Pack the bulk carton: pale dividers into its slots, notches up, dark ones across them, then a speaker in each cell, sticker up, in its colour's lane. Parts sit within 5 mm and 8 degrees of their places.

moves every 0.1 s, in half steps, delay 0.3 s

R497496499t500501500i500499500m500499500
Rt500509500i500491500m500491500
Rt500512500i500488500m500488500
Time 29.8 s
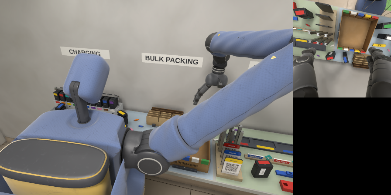C531 R594642473500600500402500517152t500408677i515590678m485590678e605534364

R497494497t500511500i500489500m500489500
Rt500509499i500490499m500490499
Rt500507499i500489499m500489499
Rt500506500i500489500m500489500
Rt500506500i500488500m500488500
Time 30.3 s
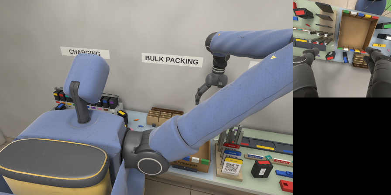C531 R594641473500600500402500517136t500420677i515578679m485578679e605534364

Rt500507500i500488500m500488500
Rt500508500i500488500m500488500
R495494497t500508500i500488500m500488500
Rt500509500i500488500m500488500
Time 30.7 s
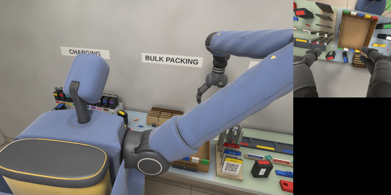C531 R594641473500600500402500517112t500429677i515563678m485563678e605534364

R495496497t500509500i500488500m500488500
Rt500509500i500488500m500488500
Rt500509500i500488500m500488500
Rt500510500i500488500m500488500
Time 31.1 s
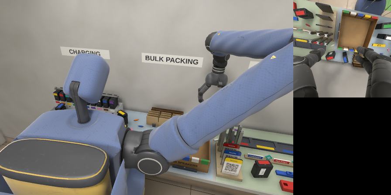C531 R594641473500600500402500517088t500439677i515549678m485549678e605533364

Rt500512500i500488500m500488500
Rt500512500i500488500m500488500
Rt500512500i500488500m500488500
R497492499t500512500i500488500m500488500
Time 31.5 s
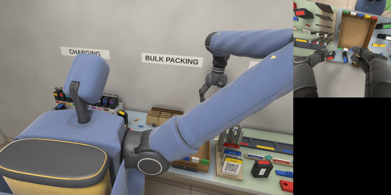C531 R594641473500600500402500517066t500449677i515537678m485537678e605533364

R497486499t500512500i500489500m500489500e504492501
R497478497t500512500i500495500m500495500e506484500
R497470497t500512500i500496500m500496500e506478500
R497464499t500512500e504472501
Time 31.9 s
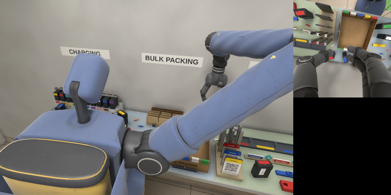C531 R594640473500600500402500517037t500463677i515523678m485523678e605533364

R497458499t500503499i500495499m500495499e503464501
R496452499t500509496i500490497m500490497e502462499
R495448497t500504499i500498499m500498499e501462497
R497450497t500510497i500495498m500495498e502462499
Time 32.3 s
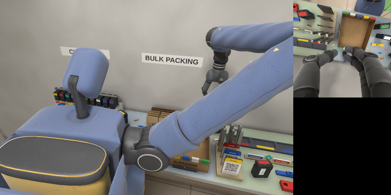C531 R594635473500600500402500517016t500478677i515516678m485516678e605528364

R497456499t500513496i500493497m500493497e504464501
R497460499t500498502i500505502m500505502e505466503
R497458499e504466501
R497458499i500508503m500508503e504466501
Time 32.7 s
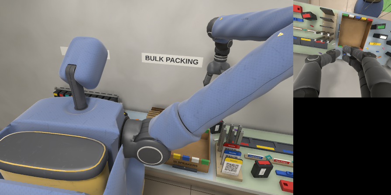C531 R594623473500600500402500517001t500487674i515510676m485510676e604516364

R497462499e506466500
R497460497e506464500
R497454497e504462501
R497456499e504464501
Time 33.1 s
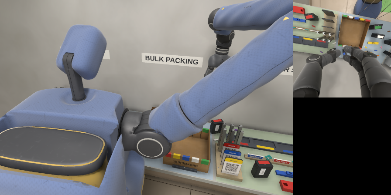C531 R594615473500600500402500517008t500484676i515515678m485515678e604507364

R496458499e504466501
R497460497e504466501
R497456497e504464499
R497456499e504464501
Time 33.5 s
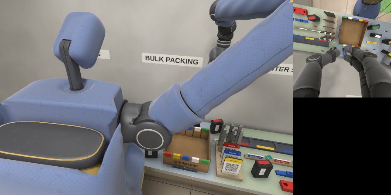C531 R594606473500600500402500517009t500483677i515515678m485515678e604498364

R496456499e505464503
R496458499e507464502
R497456497e506464500
R497456497e506464500
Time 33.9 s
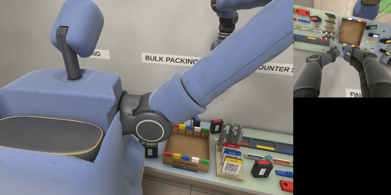C531 R594597473500600500402500517009t500483677i515515678m485515678e604490364

R497456497e504462501
R497454497e503462501
R496456499e504464501
R496458499e504464501
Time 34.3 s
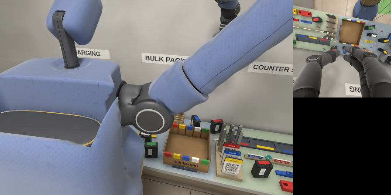C531 R594588473500600500402500517009t500483677i515515678m485515678e604480364

R497458499e504464501
R497456497e506464500
R497452497e504462499
R497456497e504464501
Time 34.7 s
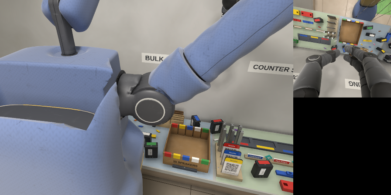C531 R594579473500600500402500517009t500483677i515515678m485515678e604471364

R495458497e505464503
R496456499e504462501
R497456499e504464501
R497456497e504466501
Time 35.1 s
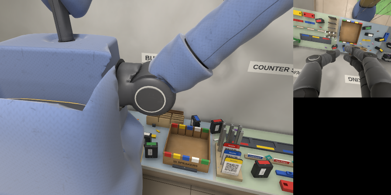C531 R594570473500600500402500517009t500483677i515515678m485515678e604462364

R497460497e506468500
R495466497e509468503
R495476497e509476503
R497484499e507486502
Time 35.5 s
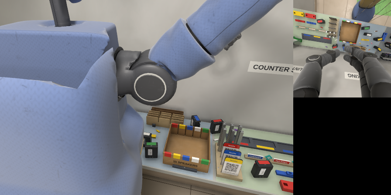C531 R594561473500600500402500517009t500483677i515515678m485515678e604454364

Re504498501
hold
R495494497
hold
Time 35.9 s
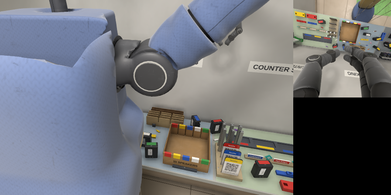C531 R594557473500600500402500517009t500483677i515515678m485515678e605449364

hold
hold
B498505501
B494515505
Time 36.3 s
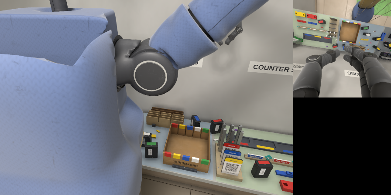C531 R594557473500600500402500517009t500483677i515515678m485515678e605449364

B490526509
B485536512
B481546514
B478553516
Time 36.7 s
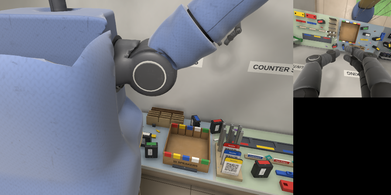C531 R590558474499600500401499516009t500483677i515515678m485515678e598449365

B477557518
B476558519
B477557518
B478553517
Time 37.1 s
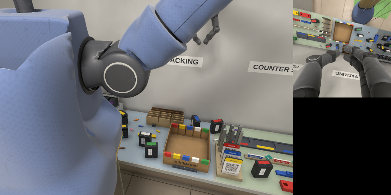C531 R560556475500600500401500512009t500483677i515515678m485515678e575449367

B481547515
B484539513
B489528509
B493517505
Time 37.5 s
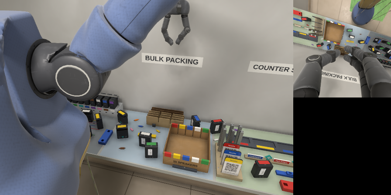C531 R530557475500600500400500506009t500483677i515515678m485515678e551450368

R504500499
hold
hold
hold
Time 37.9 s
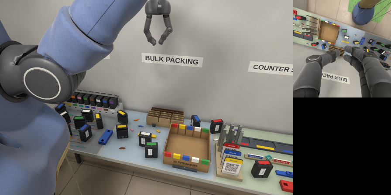C531 R516556474500600500400500504009t500483677i515515678m485515678e542450368

hold
hold
hold
hold
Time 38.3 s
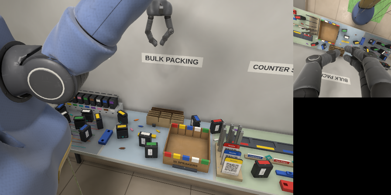C531 R518557475500600500400500504009t500483677i515515678m485515678e542450368

hold
R500498498
R497496496
R497496496
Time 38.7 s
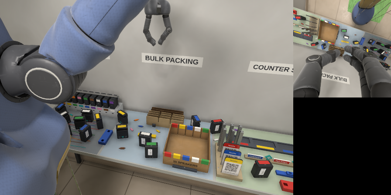C531 R516557474500600500400500504009t500483677i515515678m485515678e542449368

R501498496502500500500
R507498495
R513500494502500502500
R517502495
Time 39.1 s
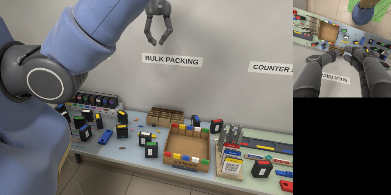C531 R517557474500600500400500504009t500483677i515515678m485515678e542450367

R522502496503500504500
R522502496505502503500
R525506494505502503500
R527506491e517520481
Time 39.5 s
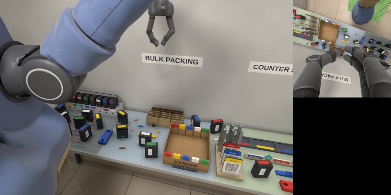C531 R520558474499600501400499504009t500483677i515515678m485515678e544452365

R529508491504500501500e517520481
R531510493505500503500e523528478
R535514492505500505500e526534477
R537518491505500503500
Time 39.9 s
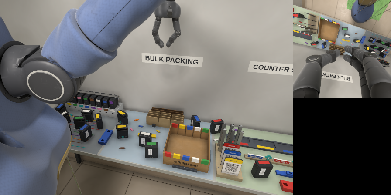C531 R527560473496600504400496505009t500483677i515515678m485515678e549457360

R539518491507500503500
R539522489507500505500
R539526489505500505500
R539528489505498503500
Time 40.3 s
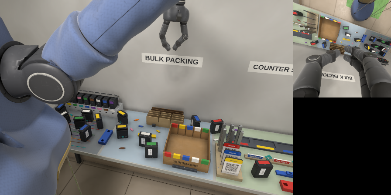C531 R536564472492599508400492505009t500483677i515515678m485515678e554464354

R537532492505498503500e533552480
R537536491505498505500
R537542491505498505500
R535546492507498505500e531562480
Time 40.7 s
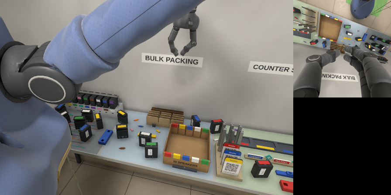C531 R544569470488599512401488504009t500483677i515515678m485515678e559471350

R533550492507496505500e533568482
R531554493505496503500e530566489
R526558496505496503500e529566493
R522560500505494505500e528568495
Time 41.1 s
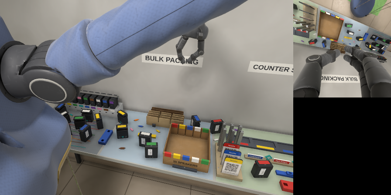C531 R553579469483597516401483501009t500483677i515515678m485515678e565483345

R520564501505492505500e526568499
R516568501505492503500e525570504
R511570504505492503500e524570508
R505572507505492503500e522572512
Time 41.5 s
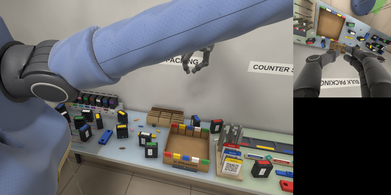C531 R559592468478596519402478497009t500483677i515515678m485515678e572498343

R502572510502490502500e522570519
R498572513502488502500e520570521
R493574516504488501500e516568524
R487576517504486501500e515568528
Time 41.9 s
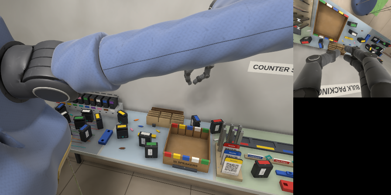C531 R563609470473594520404475489009t500483677i515515678m485515678e577513343

R483574519502486502500e514566534
R479572522502486502500e511564541
R478572524504484499500e509558539
R474568527504482499500e508554543
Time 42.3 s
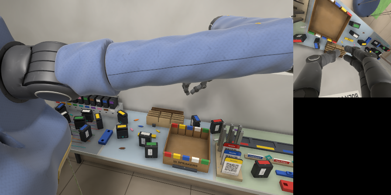C531 R561628474469593519406473478009t500483677i515515678m485515678e581531351

R470568526502482498500e507554550
R468562528504482497500e503548550
R467560530504482497500
R467558530503482495500
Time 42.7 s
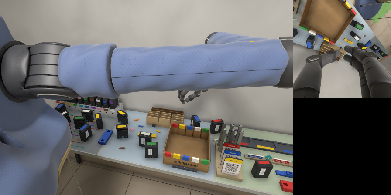C531 R556645480466592516410473465009t500483677i515515678m485515678e583544360

R467556530503480495500
R465550531501480496500
R465546532501480494500e495530562
R467542532503478493500e495514562
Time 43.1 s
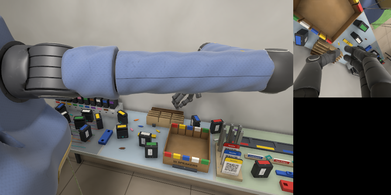C531 R551657486466593514415475454009t500483677i515515678m485515678e583550368

R466544536505476491500
R463546541504472489500
R463540545502472489500e484512584
R472534535500478490500e485506568
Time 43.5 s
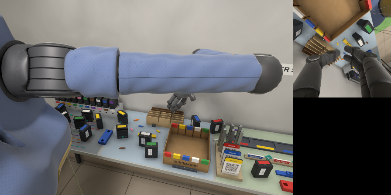C531 R544669493467594509422478442009t500483677i515515678m485515678e582558382

R477524528502480489500e487504555
R480520526502480489500e487506551
R484516525503480491500e485500555
R484514527502480489500e485496551
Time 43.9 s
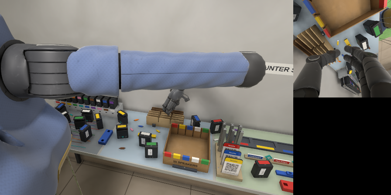C531 R538678502472596504433484427009t500483677i515515678m485515678e579560397

R487512529502482489500e484496549
R488508526502484489500e484496549
R492504524502484489500e484490549
R496504521500484490500e484492545
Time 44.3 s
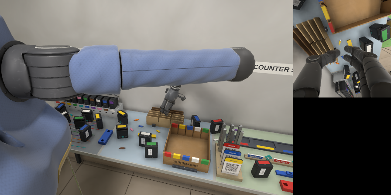C531 R535682507478597502443489419009t500483677i515515678m485515678e577559406

R496502521500484490500e483494544
R498500521502486489500e485488539
R499498518502488489500e486488535
R501496518501488492500e485492533
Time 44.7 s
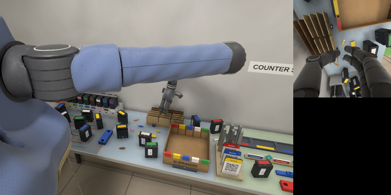C531 R534684513484599500453493412009t500483677i515515678m485515678e573557415

R501496516501488492500e486494535
R501494516501490492500e486490527
R500494512501490492500e487490529
R502492512501492494500e489492520
